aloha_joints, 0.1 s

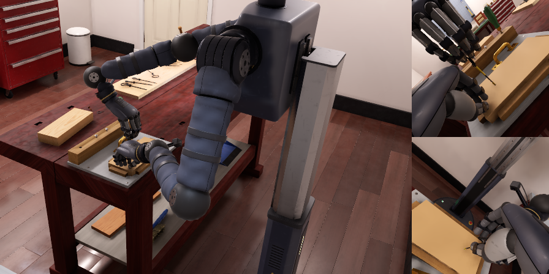R joints 68 -16 -95 25 103 -105 -143, 469 42 118, -6 -3 -100, -99 -10 6, 13, tips 15 33 125, 21 61 125, 4 60 126, -13 62 122, -28 63 110. L joints -6 30 -40 108 -22 -33 49, 432 99 38, 36 -13 -92, -87 32 -38, 0, tips 15 -40 125, 21 -55 126, 4 -55 125, -12 -56 122, -28 -58 109. Torso joints 916. Base. Camera -295 1071 848, 36 -79 -50, -89 -46 7
[-0.109, 0.529, -0.707, 1.890, -0.387, -0.572, 0.847, 0.00, 0.015, -0.040, 0.125, 0.021, -0.055, 0.126, 0.004, -0.055, 0.125, -0.012, -0.056, 0.122, -0.028, -0.058, 0.109, 1.189, -0.282, -1.658, 0.435, 1.795, -1.833, -2.489, 0.13, 0.015, 0.033, 0.125, 0.021, 0.061, 0.125, 0.004, 0.060, 0.126, -0.013, 0.062, 0.122, -0.028, 0.063, 0.110, 0.916, 0.000, 0.000, 0.000]

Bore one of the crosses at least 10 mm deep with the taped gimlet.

[-0.110, 0.525, -0.709, 1.870, -0.389, -0.564, 0.848, 0.18, 0.016, -0.023, 0.128, 0.021, -0.055, 0.125, 0.004, -0.055, 0.125, -0.012, -0.056, 0.122, -0.028, -0.058, 0.109, 1.185, -0.289, -1.654, 0.414, 1.796, -1.830, -2.487, 0.04, 0.015, 0.038, 0.125, 0.021, 0.056, 0.125, 0.004, 0.054, 0.126, -0.013, 0.057, 0.122, -0.028, 0.057, 0.110, 0.916, 0.000, 0.000, 0.000]
